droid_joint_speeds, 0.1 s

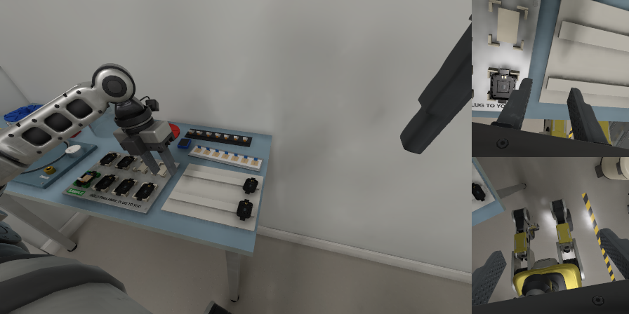R joints 139 34 -88 112 -41 101 -97, 267 -97 334, 0 0 -100, 0 -100 0, 110. L joints 10 69 3 123 89 -105 46, 326 332 81, 1 -20 -98, 18 -96 19, 42. Torso joints 327. Base. Head 25 42. Camera 116 35 407, 67 31 -67, 42 -91 0

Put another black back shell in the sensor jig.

[0.00, 0.00, 0.00, 0.01, 0.00, -0.01, 0.01, 0.00, 0.73, -0.05, -0.79, 0.01, 0.01, 0.08, 0.21, 0.62, 0.004, 0.000, 0.000, 0.00, 0.00, 0.00]
